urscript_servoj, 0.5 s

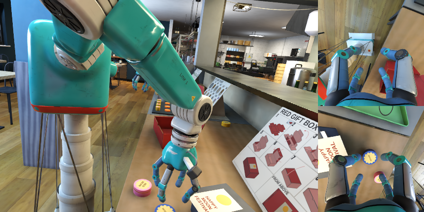R joints 54 107 -87 122 91 -58 -103, 264 -501 861, -10 1 -99, -63 77 7, 63, tips 0 -38 123, 38 0 123, 0 38 123, -38 0 123. L joints 93 74 -93 128 105 -76 -67, 327 260 967, -16 1 -99, 70 71 -11, 61, tips 0 38 123, 38 0 123, 0 -37 123, -37 0 123. Torso joints 448. Base. Camera 87 -877 1180, 30 92 -26, 95 -29 10
servoj([0.9498, 1.8623, -1.5132, 2.1208, 1.5956, -1.0104, -1.8037]) # right
rq_move(128) # right
set_thumb([0.000, -0.038, 0.123]) # right
set_index([0.038, 0.000, 0.123]) # right
set_middle([0.000, 0.038, 0.123]) # right
set_ring([-0.038, 0.000, 0.123]) # right
servoj([1.6315, 1.2896, -1.6217, 2.2306, 1.8317, -1.3271, -1.1687]) # left
rq_move(131) # left
set_thumb([0.000, 0.038, 0.123]) # left
set_index([0.038, 0.000, 0.123]) # left
set_middle([0.000, -0.037, 0.123]) # left
set_ring([-0.037, 0.000, 0.123]) # left
set_torso([0.448])
set_base([0.000, 0.000, 0.0000])

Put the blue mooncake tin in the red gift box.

servoj([0.9092, 1.7482, -1.5915, 2.0692, 1.4850, -0.9126, -1.7224]) # right
rq_move(104) # right
set_thumb([0.000, -0.044, 0.123]) # right
set_index([0.044, 0.000, 0.123]) # right
set_middle([0.000, 0.044, 0.123]) # right
set_ring([-0.044, 0.000, 0.123]) # right
servoj([1.6325, 1.2913, -1.6212, 2.2318, 1.8326, -1.3277, -1.1689]) # left
rq_move(130) # left
set_index([0.038, 0.000, 0.124]) # left
